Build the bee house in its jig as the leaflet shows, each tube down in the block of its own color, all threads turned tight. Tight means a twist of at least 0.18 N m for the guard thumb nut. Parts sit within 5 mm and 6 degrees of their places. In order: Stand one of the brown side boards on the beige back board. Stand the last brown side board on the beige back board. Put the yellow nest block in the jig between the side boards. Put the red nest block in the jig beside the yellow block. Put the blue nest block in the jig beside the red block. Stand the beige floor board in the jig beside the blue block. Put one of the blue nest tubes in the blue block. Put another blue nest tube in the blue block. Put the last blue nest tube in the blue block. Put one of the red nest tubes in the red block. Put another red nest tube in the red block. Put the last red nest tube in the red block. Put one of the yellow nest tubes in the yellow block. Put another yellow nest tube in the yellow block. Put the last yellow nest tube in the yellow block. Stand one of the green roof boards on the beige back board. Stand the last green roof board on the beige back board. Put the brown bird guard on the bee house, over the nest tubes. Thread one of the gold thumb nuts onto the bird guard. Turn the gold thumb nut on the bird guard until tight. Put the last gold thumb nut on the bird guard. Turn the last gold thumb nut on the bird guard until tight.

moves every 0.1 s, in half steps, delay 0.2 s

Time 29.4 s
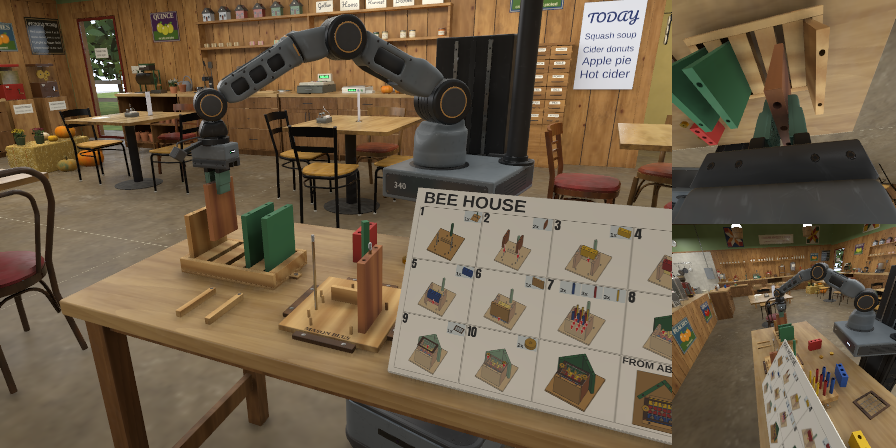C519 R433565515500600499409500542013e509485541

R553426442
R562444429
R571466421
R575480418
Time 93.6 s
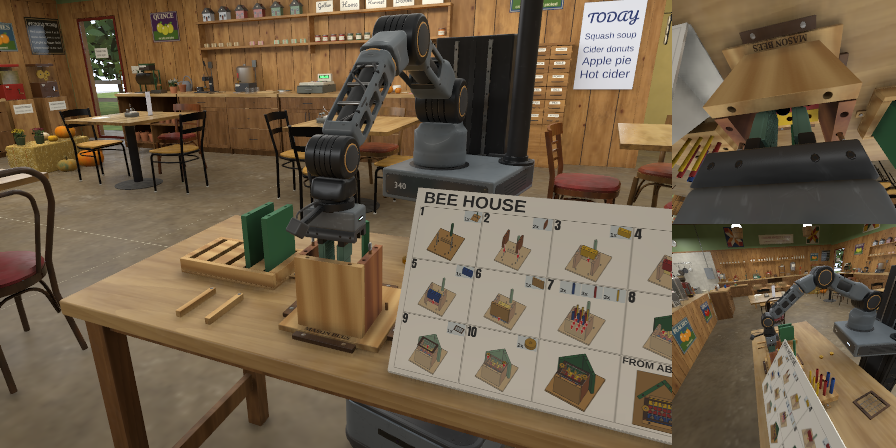C519 R501587441500600500409500542020e536493503

hold
hold
hold
R500488500
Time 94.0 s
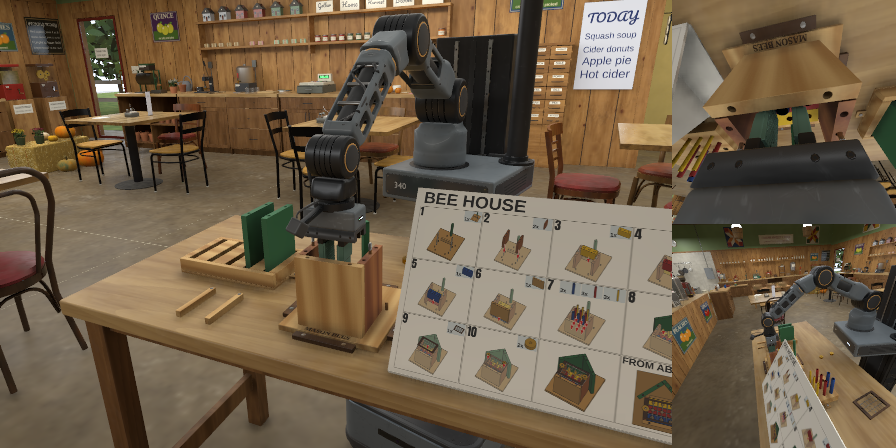C519 R501587441500600500409500542020e536493503

R500472500
R500458500
R503450502500500500506
R519446515
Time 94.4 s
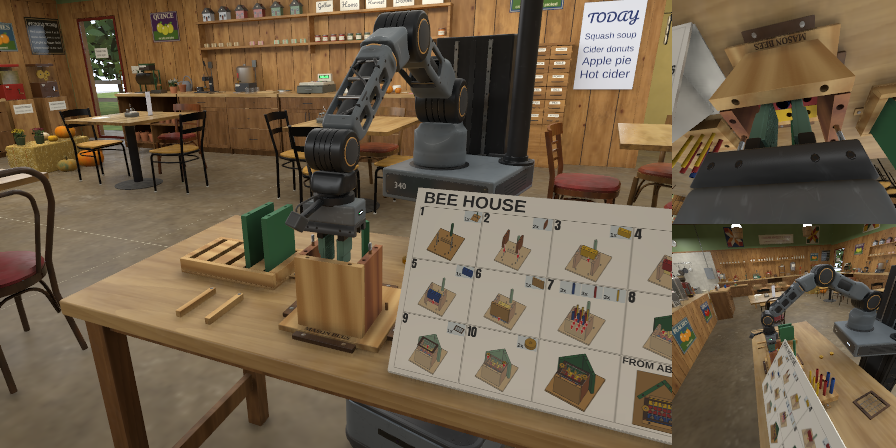C519 R501583441500600500409500542020e537491503

R538444530
R561460547
R578478562
R586496568
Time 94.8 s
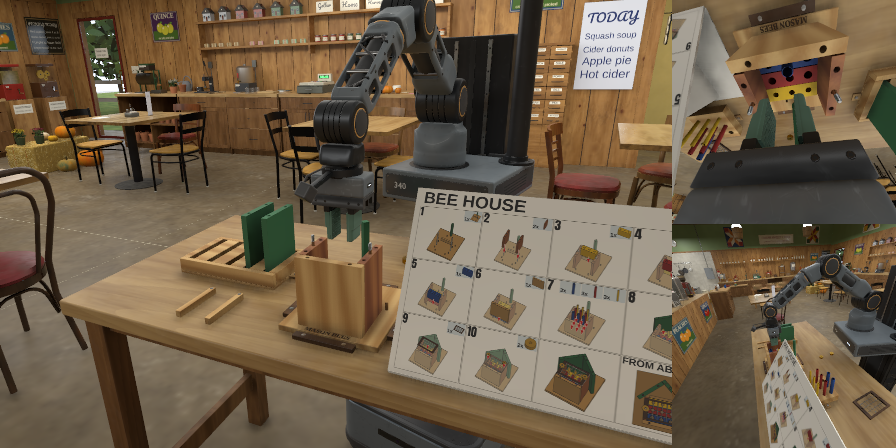C519 R508572446500600499409500542026e542479510

R588504567
R592510560
R596510553
R603510541
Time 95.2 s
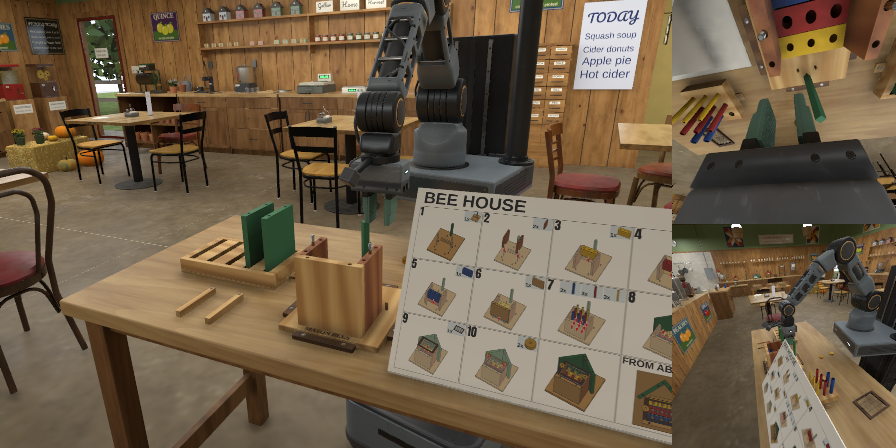C519 R526572460500600499409500542026e552467518

R607510530
R609510515
R608510503
R610510492
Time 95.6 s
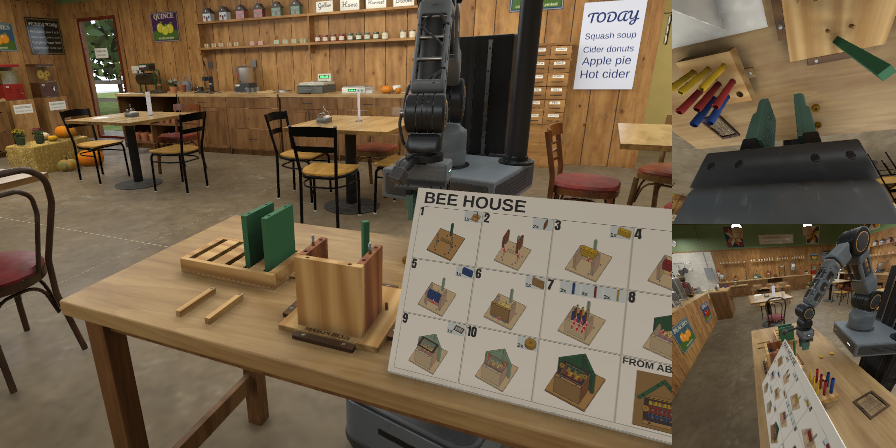C519 R548575466500600499409500542026e561462521

R608512482
R603514479
R594514479
R575514484
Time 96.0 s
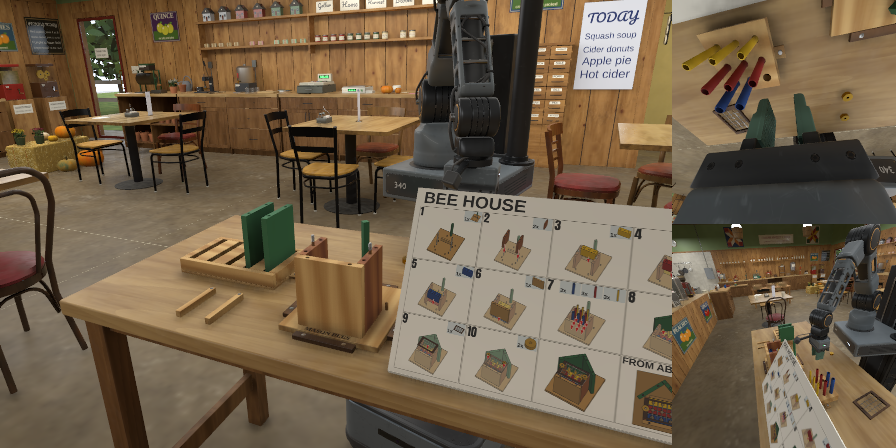C519 R570577464500600500409500542026e571463519

R555514487
R537514491
R522512494
R510510499
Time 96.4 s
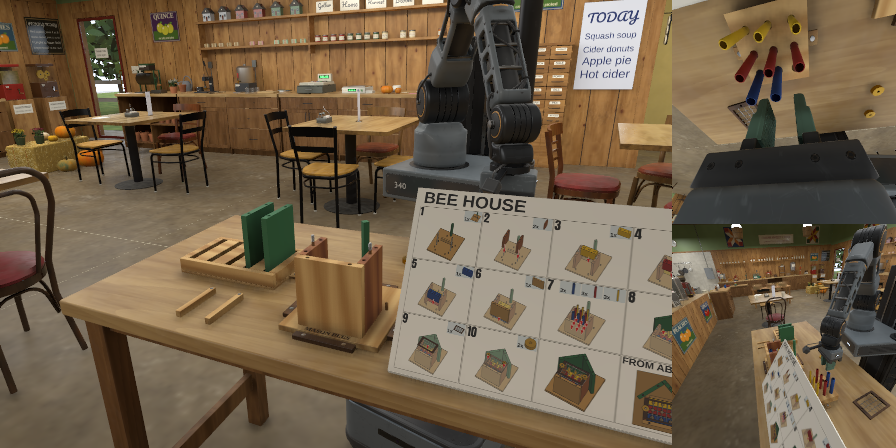C519 R583580461500600500409500542026e577466516

R503508499
hold
hold
hold
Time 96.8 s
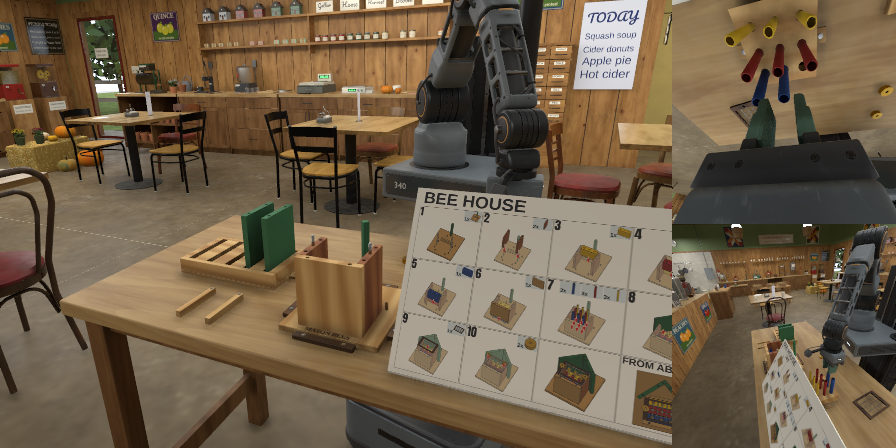C519 R584582461500600500409500542026e578467514

R500514500
R500526500
R500530500
R498524499
R500514500500502500500
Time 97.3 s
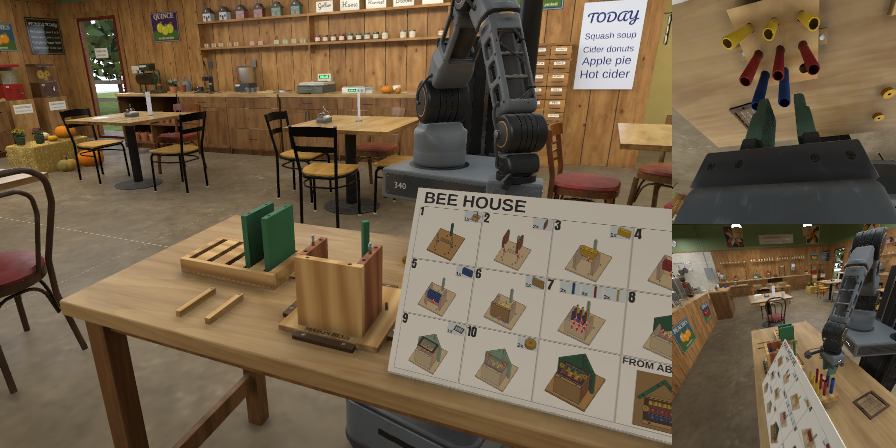C519 R584585461500600500409500542026e578469512

R500506500
hold
R499500502500500500487
hold
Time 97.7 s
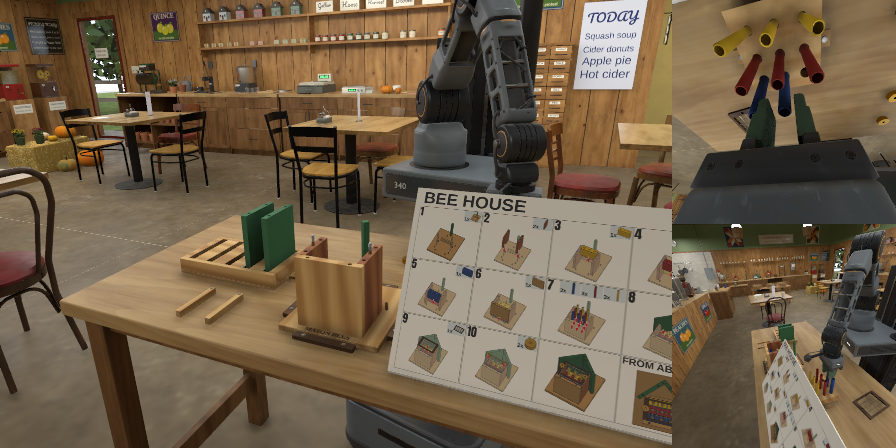C519 R584588461500600500410500543026e578470511

hold
hold
hold
hold
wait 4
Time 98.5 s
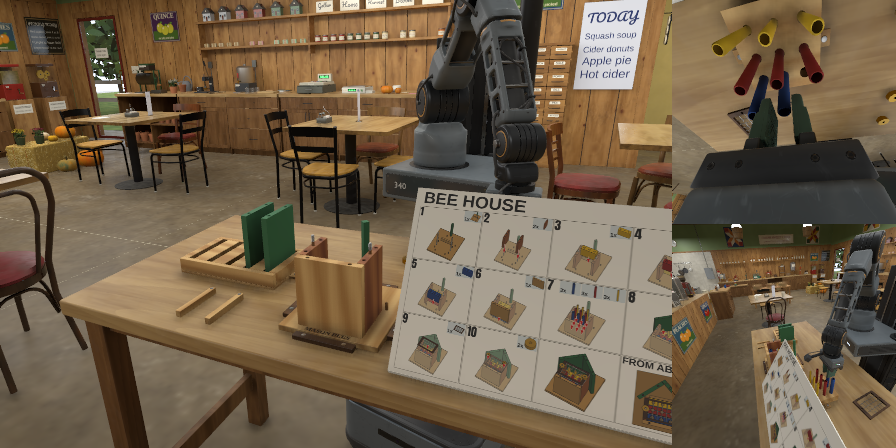C519 R584588461500600500410500543016e578470511

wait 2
R500486500
R500472500
R500456500
R500448500
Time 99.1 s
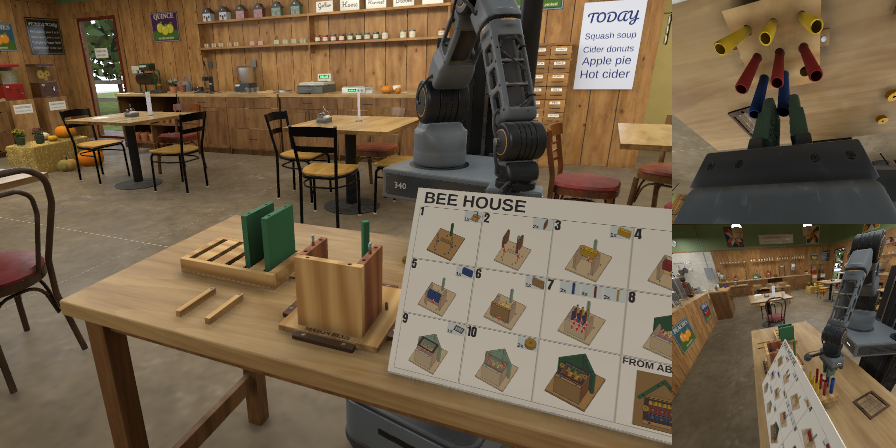C519 R584586461500600500410500543015e578470511

R500436500
R498426499
R492408498
R483396497
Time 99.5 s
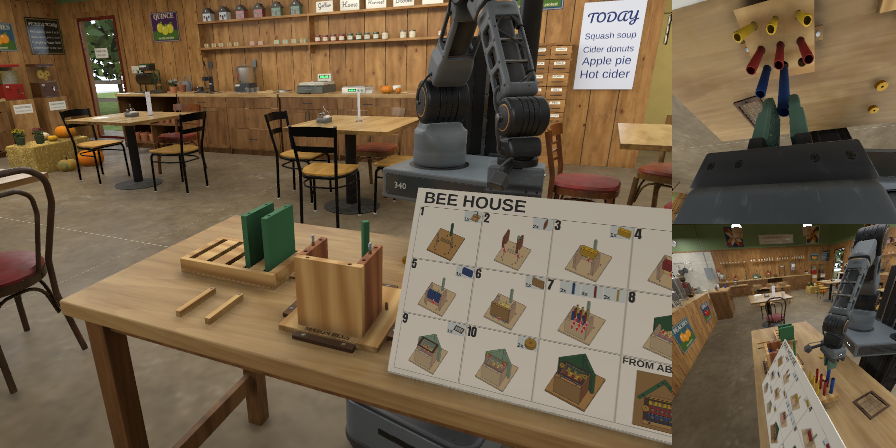C519 R584572461500600500410500543015e577463520

R464396494
R447406489
R425422483
R409440482
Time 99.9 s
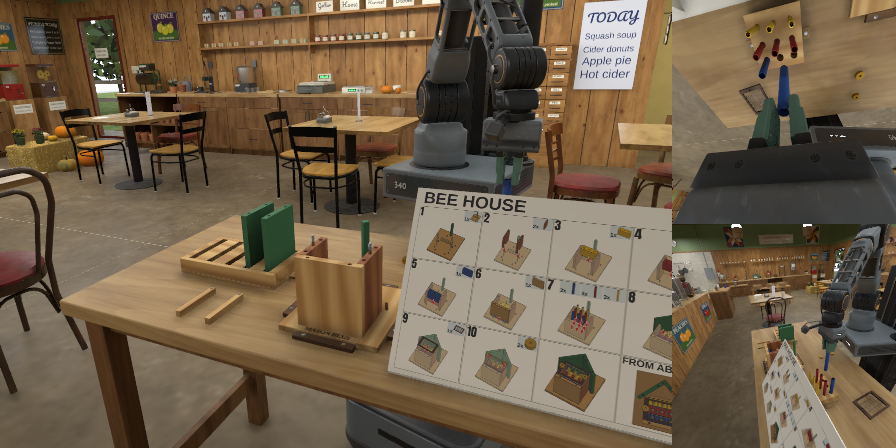C519 R579553460500600499409500543015e574457529

R397464479
R392480477
R389492477
R387498476
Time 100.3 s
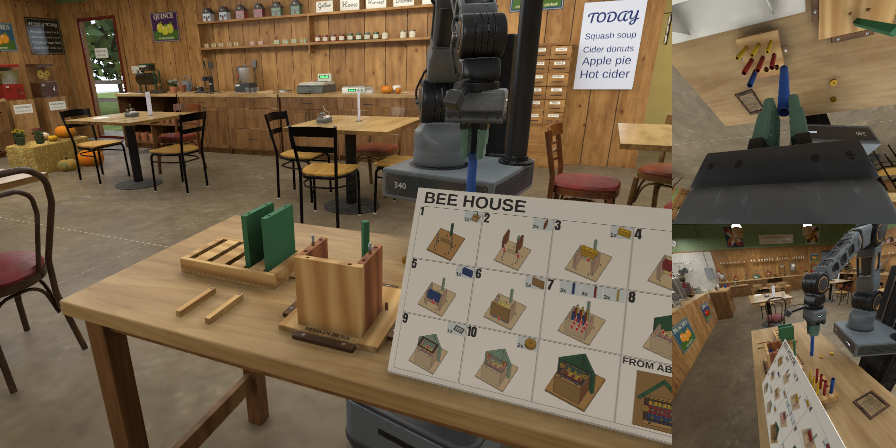C519 R560542456501600500410501543015e569456532

R387500476
R387500476
R389500477
R387500476
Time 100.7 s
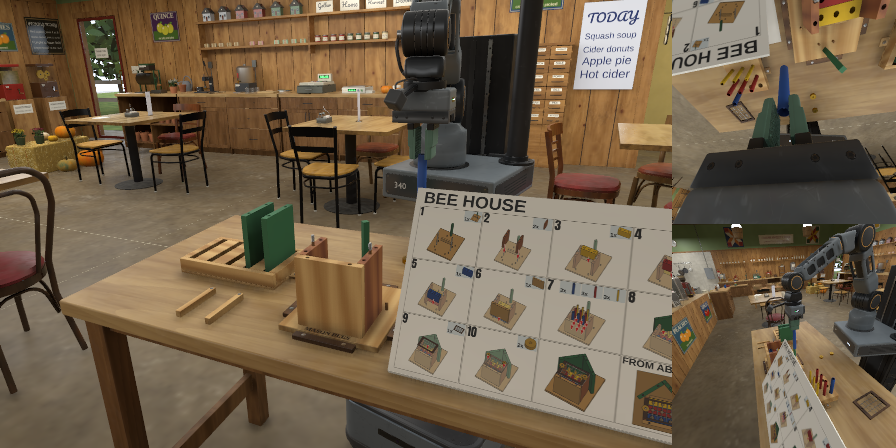C519 R537541451501600500409501543015e561459527

R387506476500498500500
R389516477
R395534478
R406552480
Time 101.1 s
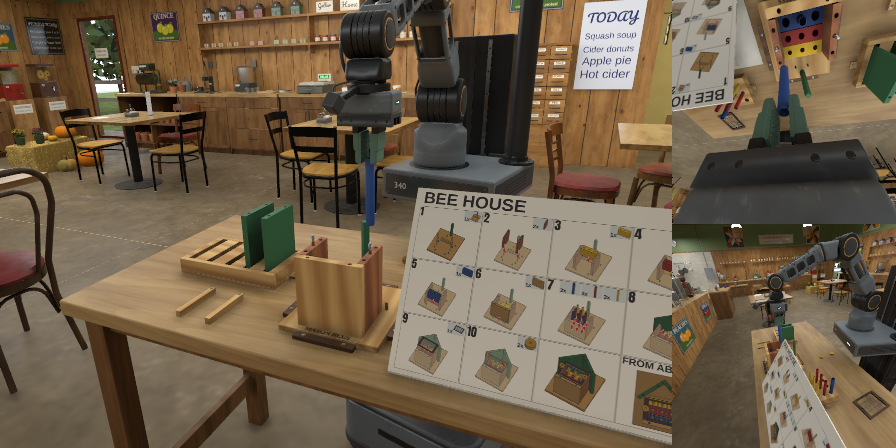C519 R510542446501600500409501542015e547469518

R426570484
R448580487
R473572492
R489556496
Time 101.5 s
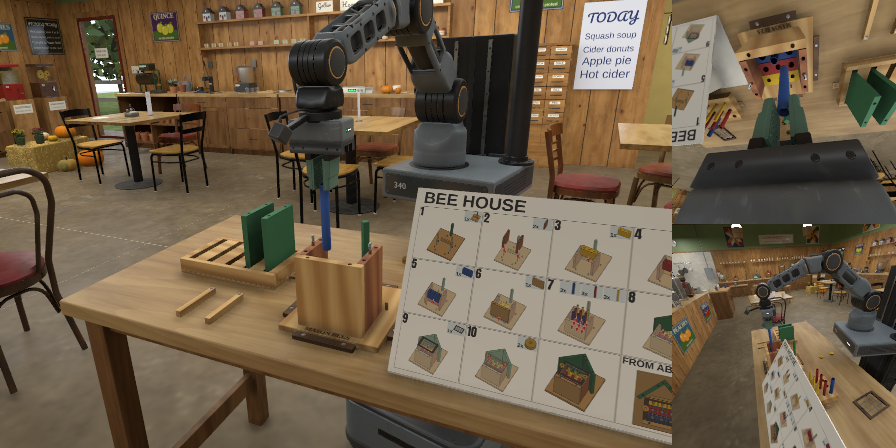C519 R494555443501600500409501542015e537481511

R497538501
R500526500
R500516500
R501508498
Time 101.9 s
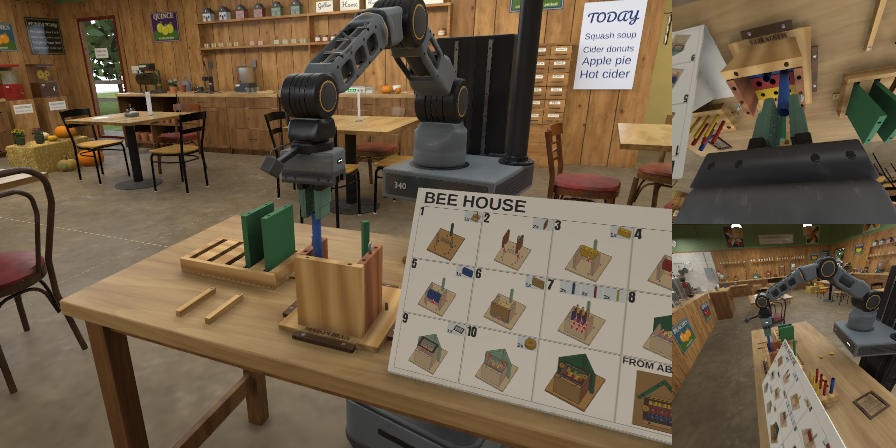C519 R493564442501600500409501542015e535485508

R500502500
hold
hold
hold
hold
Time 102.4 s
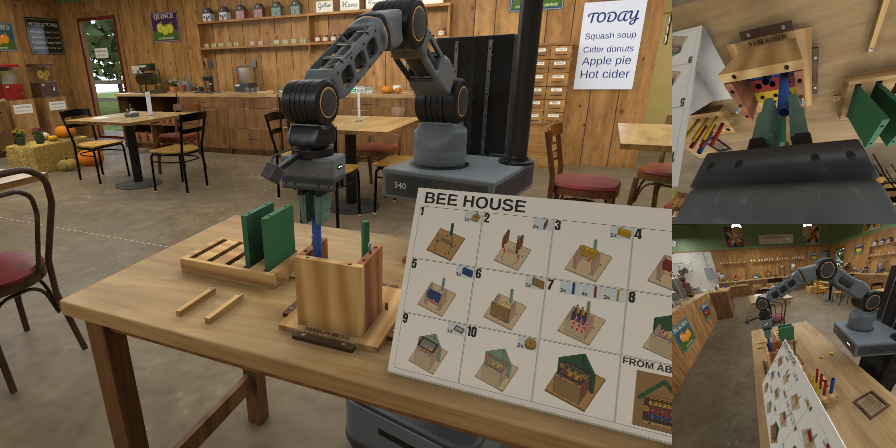C519 R493565442501600500409501542015e535485508

R500502500
R500504500
R502508501
R502510501
R500510500
R500508500
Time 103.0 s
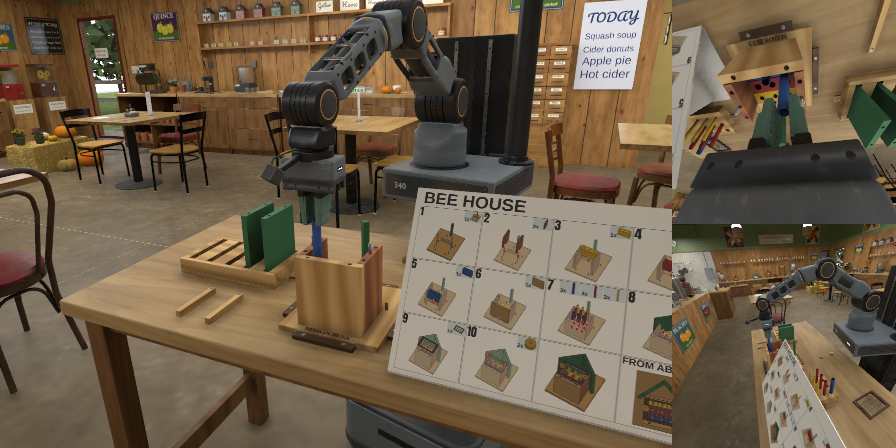C519 R493567442501600500409501542015e535486508

R500506500
R500504500
hold
hold
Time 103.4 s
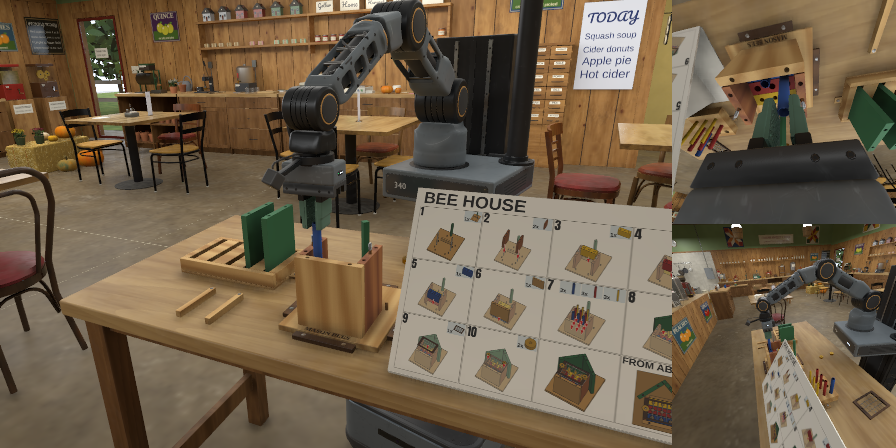C519 R493568442501600500409501542015e535486508

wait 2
R500514500
R500530500
R500546500
R500550500
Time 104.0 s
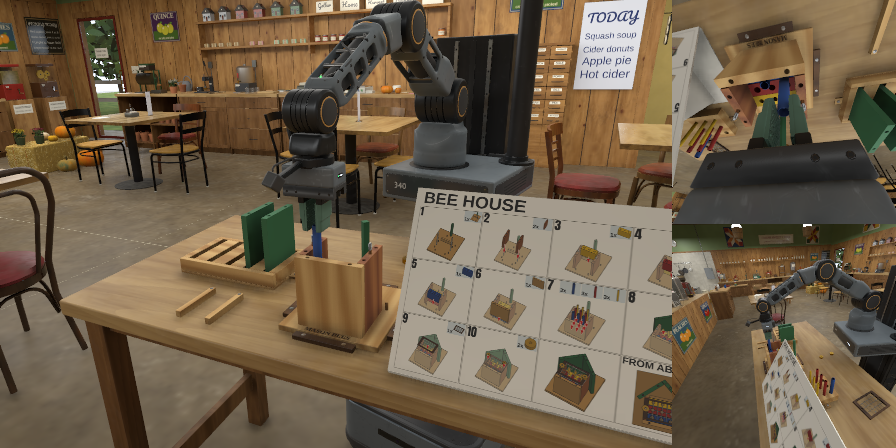C519 R493571442501600500409501542015e535488507

R500544500
R500528500500500500505
R500512500
hold
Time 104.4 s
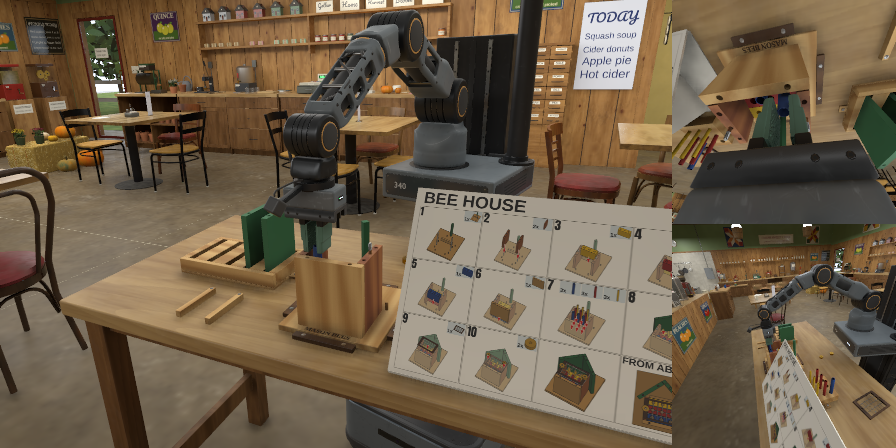C519 R493580442501600500409501542015e533492505

hold
R500500500
hold
hold
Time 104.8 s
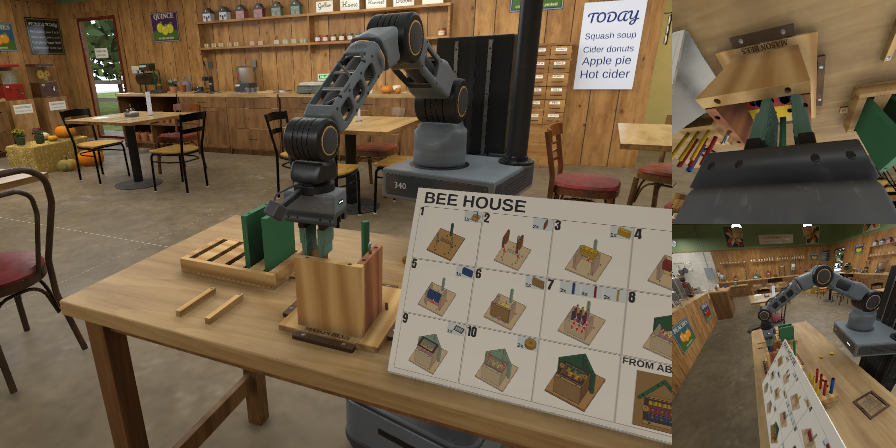C519 R493580442501600500409501542020e533492505

R500488500
R500470500500500500506
R506444501
R515424506
R534414512
R555420521
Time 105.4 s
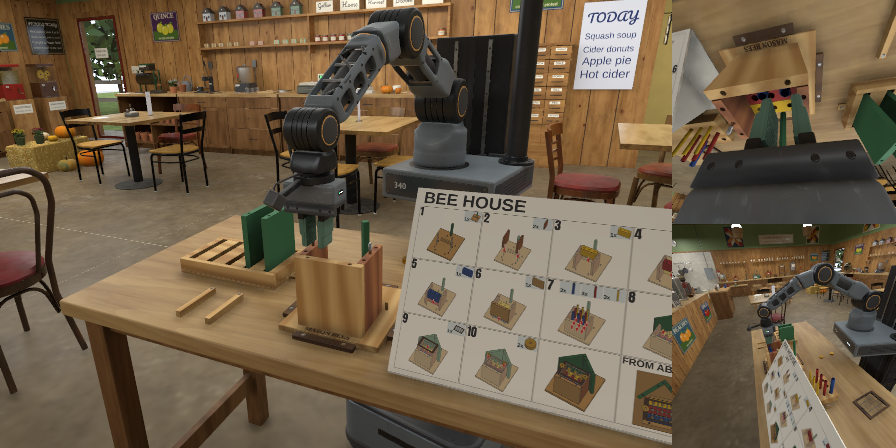C519 R493572442501600500409501542020e535486507

R578446528
R593474534
R601500536
R601516536
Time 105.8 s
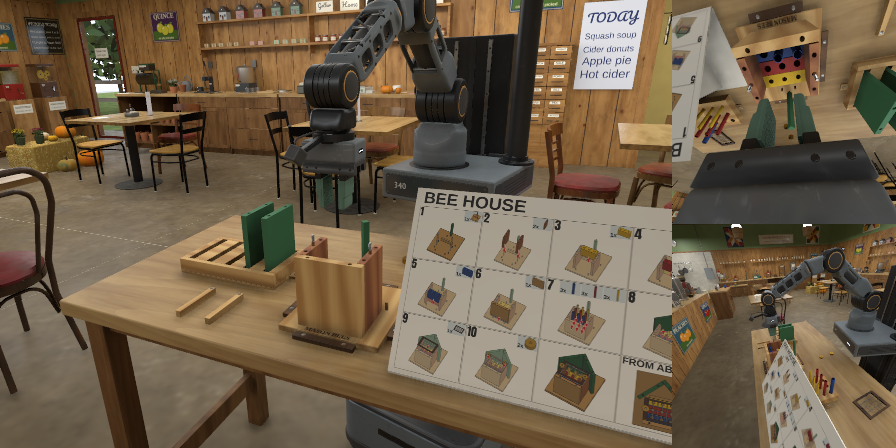C519 R504559446500600500409500542026e542475513

R603524532
R603526529
R603526525
R603526521
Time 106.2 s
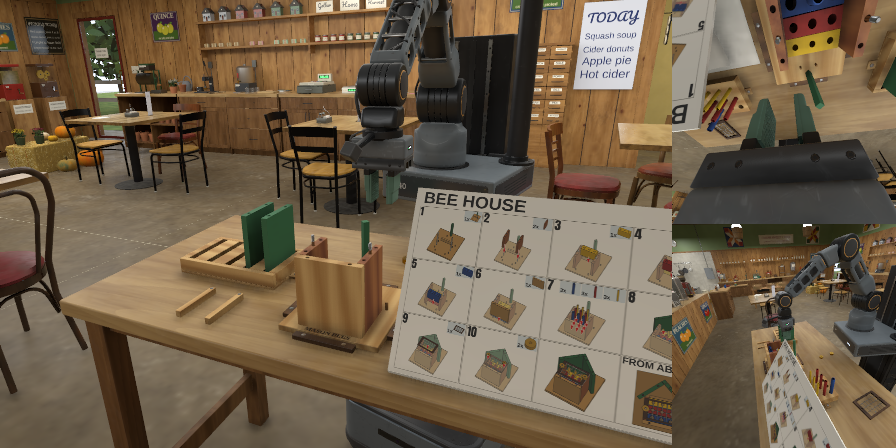C519 R525561453500600500409500542026e552466519

R606526515
R606526511
R606526506
R606526502
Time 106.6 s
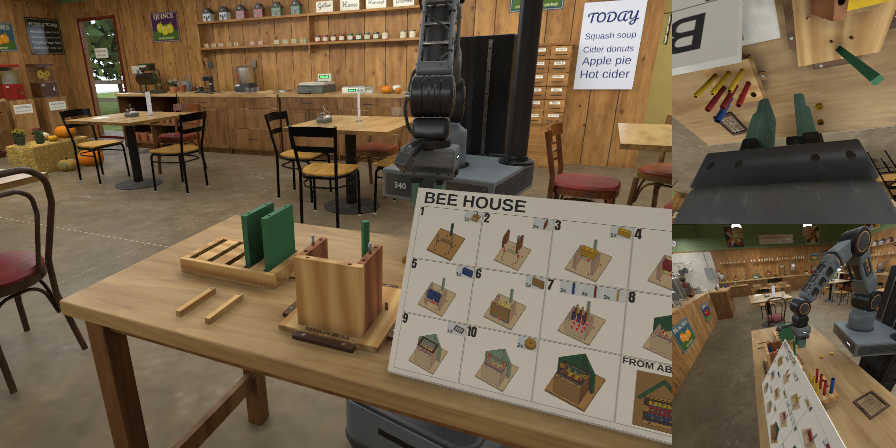C519 R547567458500600500409500542026e561463521

R607526497
R605528496
R597528494
R590526495
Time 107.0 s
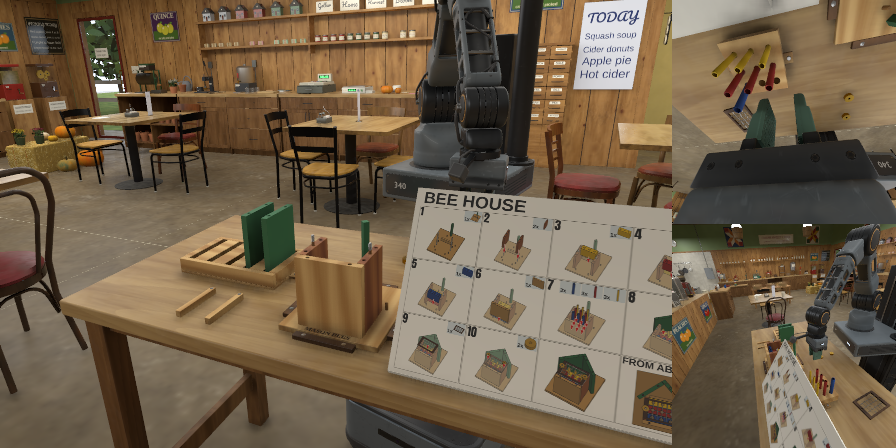C519 R572573458500600500409500542026e573464517

R571524496
R552522497
R533518498
R519516499
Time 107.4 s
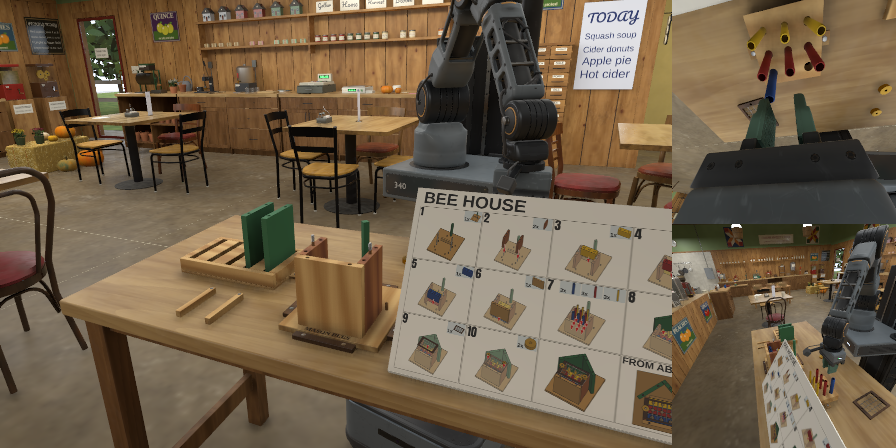C519 R589578457500600500409500542026e580468514

R509510500
R503506499
R500504500
hold
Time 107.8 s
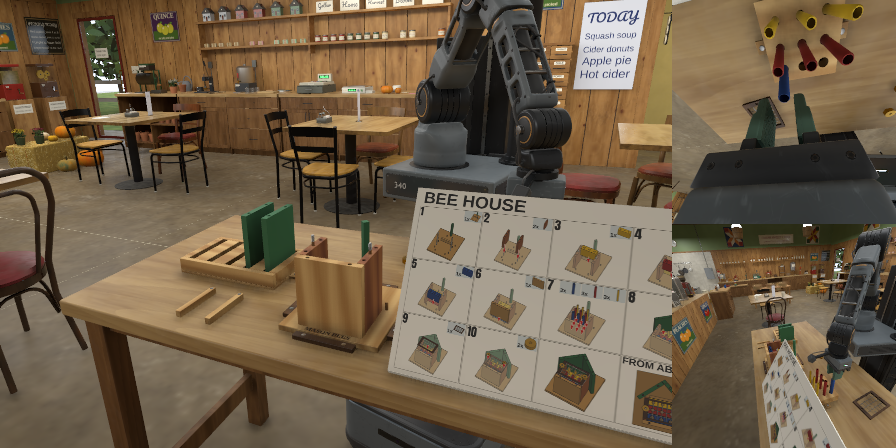C519 R593581457501600500409500542026e581469512

hold
hold
R500512500
R500526500499502502500
R498530499
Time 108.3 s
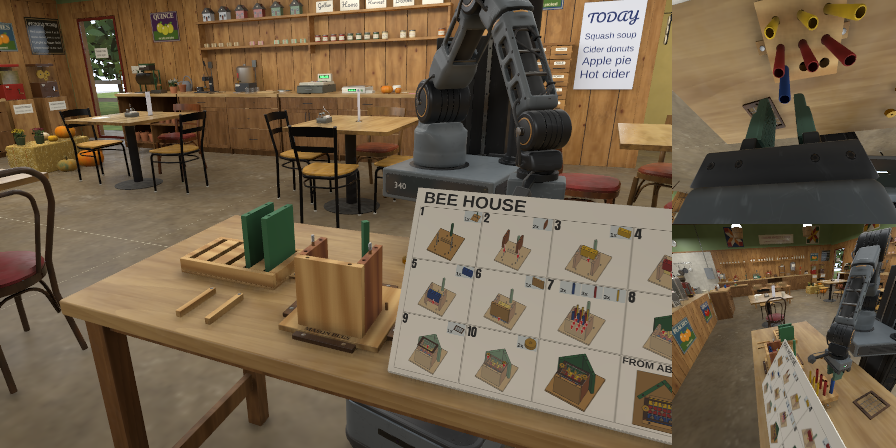C519 R593582457501600500409501542026e581469512

R500524500500500500500
R499514502
hold
hold
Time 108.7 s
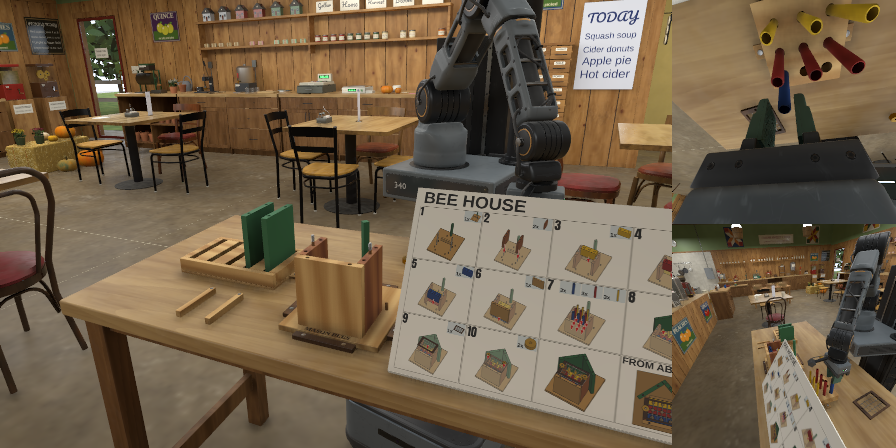C519 R593587457500600500409500542026e582472509

R500500500500500500487
hold
hold
hold
hold
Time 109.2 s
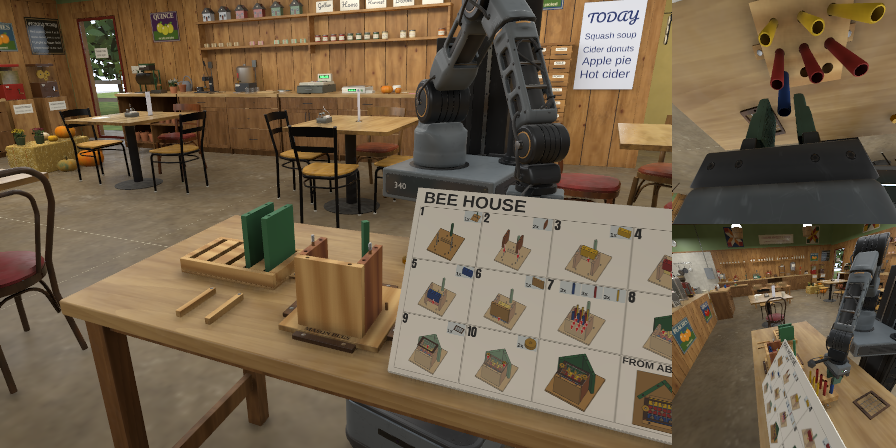C519 R593588457500600500409500542022e582473509

hold
R500486500
R500472500
R500458500
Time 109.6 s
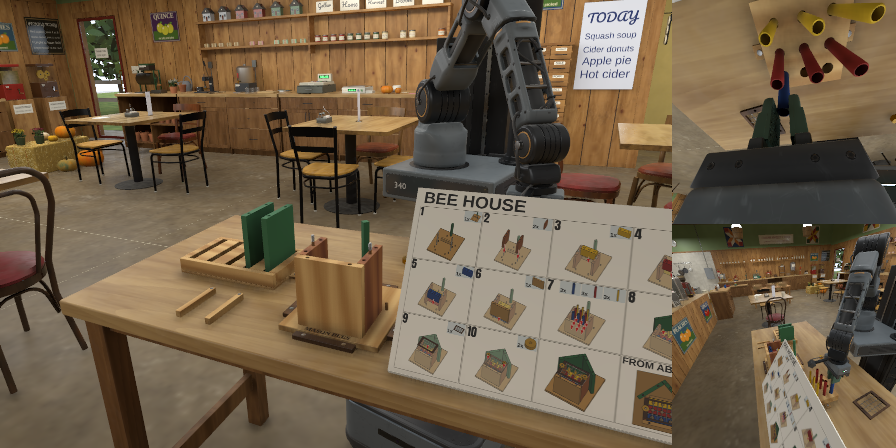C519 R593587457500600500409500542015e582473509

R500450500
R500438500
R499428502
R495410502
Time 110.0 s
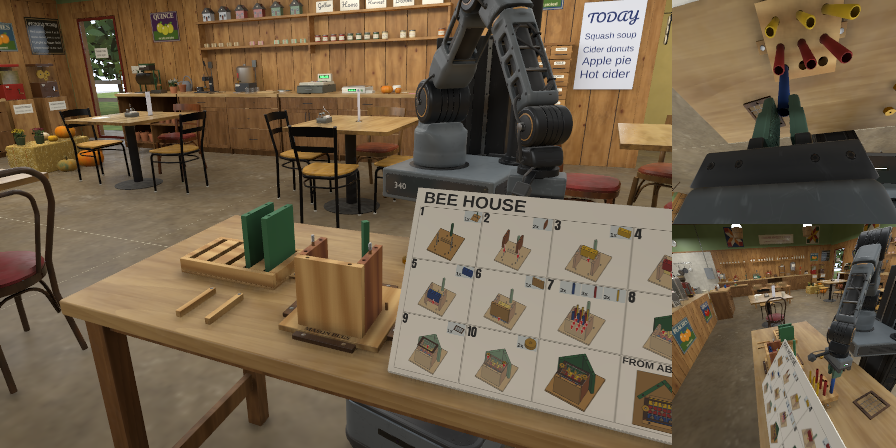C519 R593576457500600500409500542015e581467515

R488398500
R476394498
R460398498
R439410498
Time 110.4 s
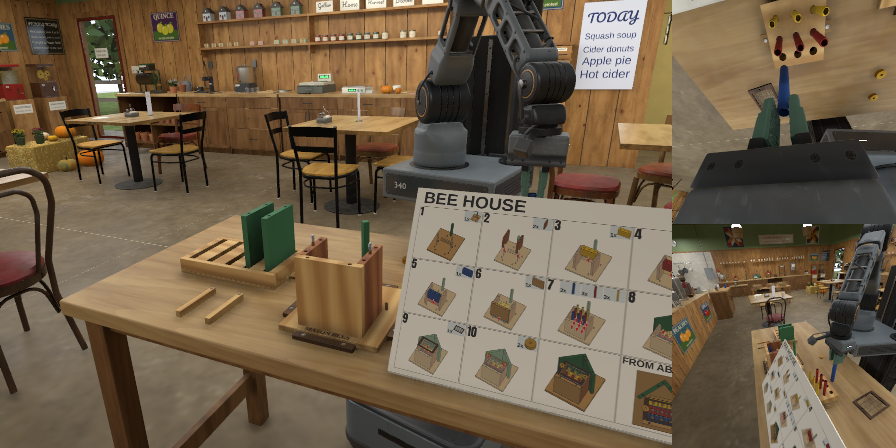C519 R591559457500600500409500542015e579461523

R421426498
R403450497
R395468496
R390480492
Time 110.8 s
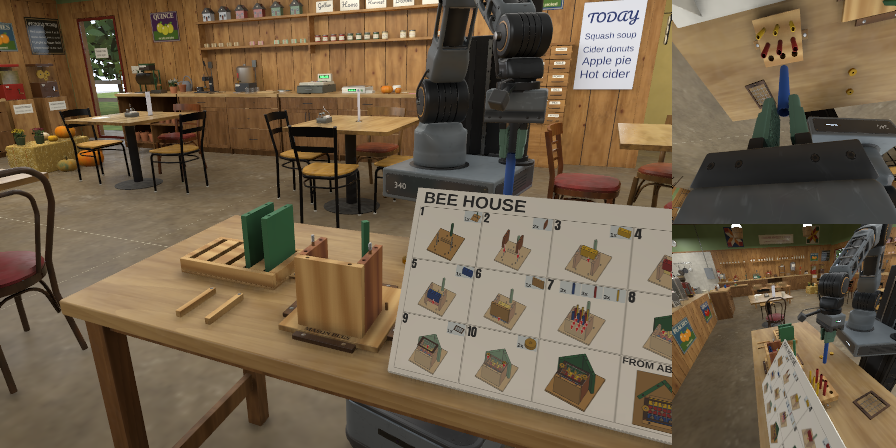C519 R575541457501600500409501542015e572455533

R389484489
R389488482
R390486476
R392488468
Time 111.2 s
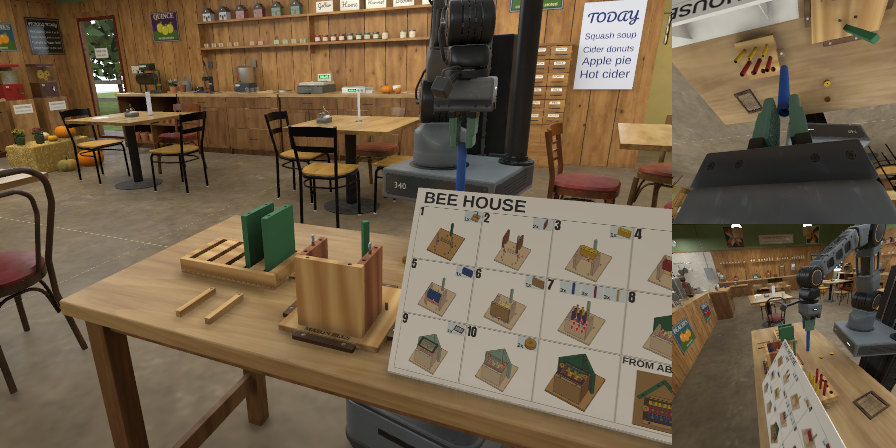C519 R552537455501600500409501542015e566456532

R395488462
R399490455
R401494452
R405514452
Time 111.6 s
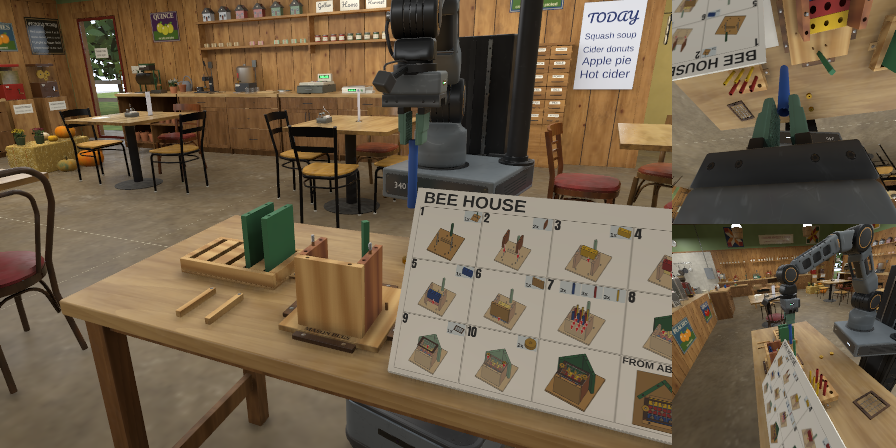C519 R530534447501600500409501542015e557462524

R411538455
R429568463
R449588472
R471598482
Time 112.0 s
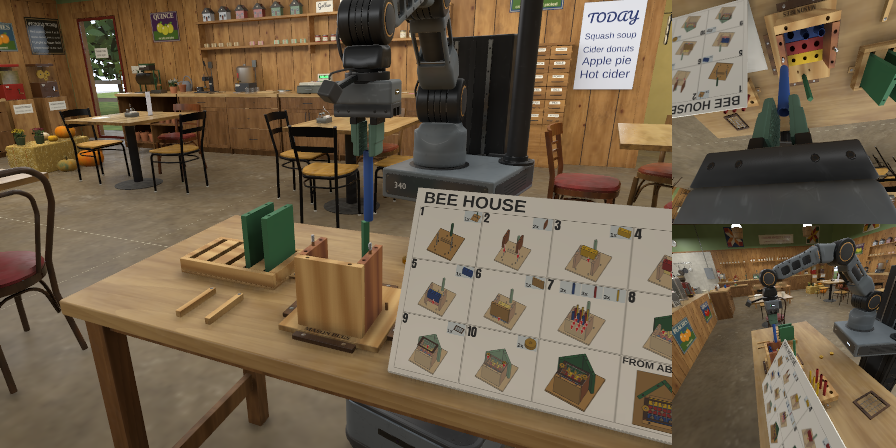C519 R512540438501600500409500542015e547473513

R485594490
R494576494
R498556499
R502538501
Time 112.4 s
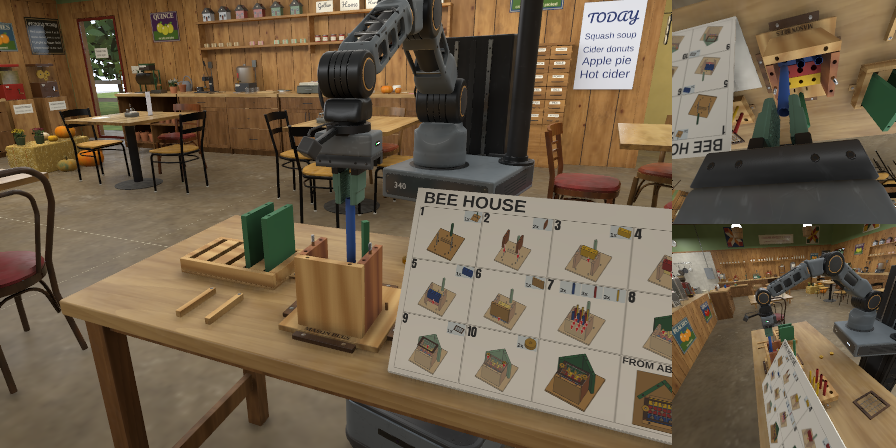C519 R507559436500600500409500542015e543482507

R502526501
R500514500
R500506500
R500502500
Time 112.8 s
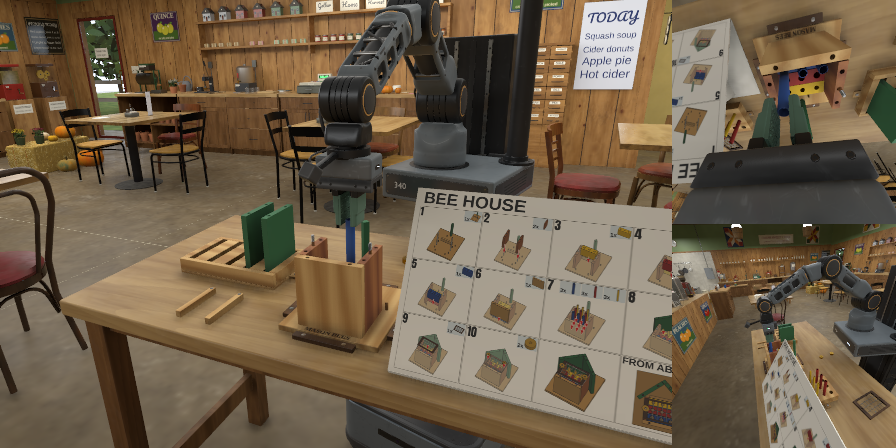C519 R507565436500600500409500542015e542484506

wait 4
R500502500
R500506500
R500508500
R500510500
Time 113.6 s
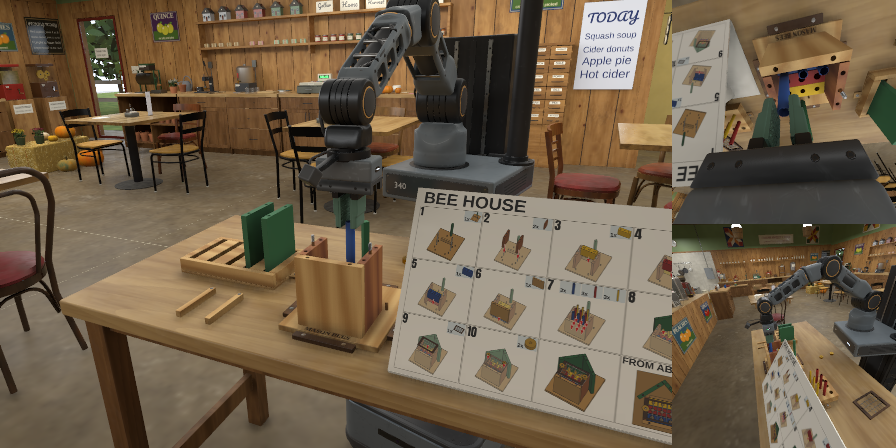C519 R507565436500600500409500542015e542484505

R500510500
R500508500
R500506500498498499500
hold
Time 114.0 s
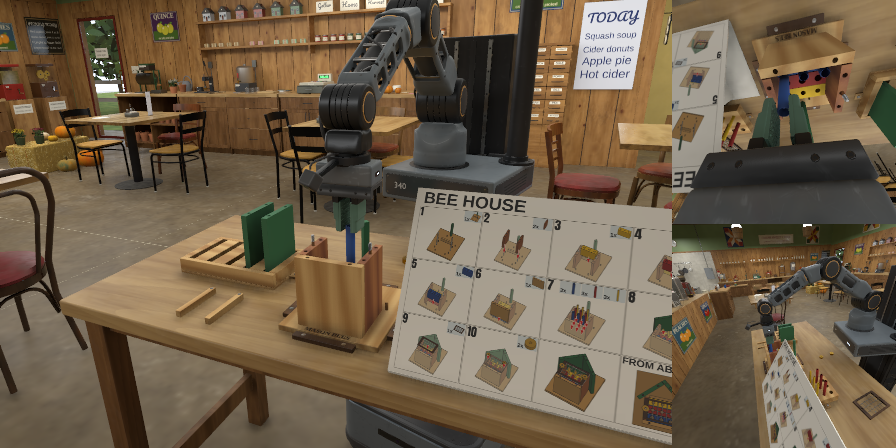C519 R507568436500600500409500542015e542485505

R499500502500500500500
hold
hold
hold
